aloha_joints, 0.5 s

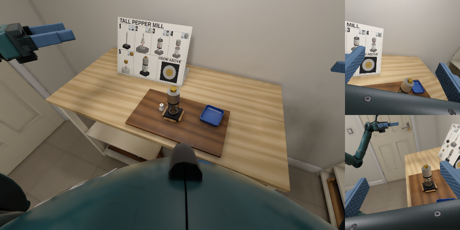R joints -12 50 43 117 -42 81 -50, 332 -310 387, 30 95 -7, 95 -31 -2, 110. L joints 13 44 24 116 -78 65 -21, 467 296 408, 67 -74 -7, -73 -67 17, 110. Torso joints 442. Base. Head 4 52. Camera 104 5 562, 61 4 -79, 6 -100 0
[0.233, 0.759, 0.414, 2.030, -1.368, 1.133, -0.371, 1.00, -0.207, 0.868, 0.751, 2.037, -0.737, 1.420, -0.875, 1.00, 0.442, 0.000, 0.000, 0.000, 0.062, 0.909]

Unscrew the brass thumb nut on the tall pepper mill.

[0.230, 0.777, 0.335, 2.025, -1.410, 1.147, -0.421, 0.88, -0.201, 0.895, 0.617, 2.029, -0.724, 1.363, -0.808, 0.95, 0.442, 0.000, 0.000, 0.000, 0.063, 0.910]
